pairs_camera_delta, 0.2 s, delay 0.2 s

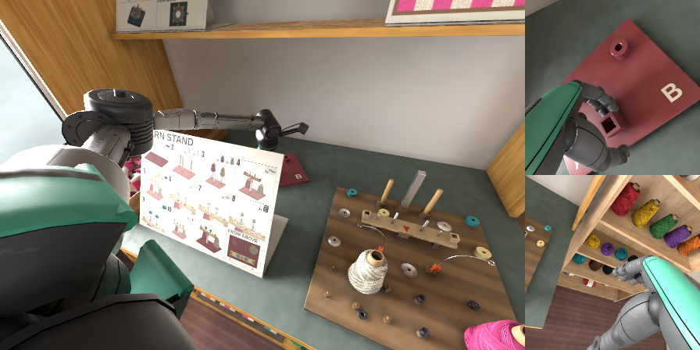R 487 99 -43, 6 76 64, 66 -52 55, 96, tips 15 -12 123, 21 106 124, 4 106 125, -13 107 122, -28 104 102. L 39 1 733, 10 92 38, 10 37 -92, 47, tips 15 -18 124, 23 -81 126, 6 -79 126, -10 -41 66, -21 -39 59. Base. Head 41 36. Camera 514, -6 -76 -64

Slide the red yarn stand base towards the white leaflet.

R: position x=+0 y=+0 z=+0 thumb thumb_x=+0 thumb_y=+0 thumb_z=+0 index index_x=+0 index_y=+0 index_z=+0 ring ring_x=+0 ring_y=+0 ring_z=+0 | L: position x=+26 y=+3 z=-1 rotation rx=-0.1 ry=+3.0 rz=+2.4 grip=-1 thumb thumb_x=+0 thumb_y=+0 thumb_z=+0 index index_x=+1 index_y=-3 index_z=-1 middle middle_x=+0 middle_y=+5 middle_z=-1 ring ring_x=+0 ring_y=+0 ring_z=+0 little little_x=+0 little_y=+0 little_z=+0 | base forward=+8 left=-11 turn_left=+3.2 | head pan=-0.1 tilt=+0.0
